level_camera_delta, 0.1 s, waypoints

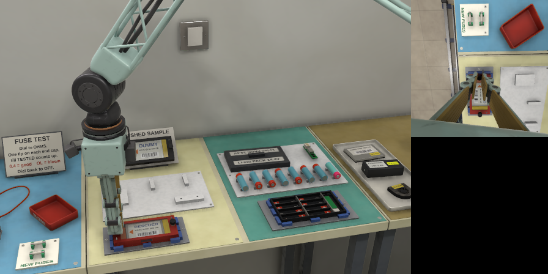R -213 720 920, 0 100 0, -6 0 100, 13. Base. Camera 768, 0 48 88, 100 1 0

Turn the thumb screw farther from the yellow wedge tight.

R500500500500511500509 B500500500
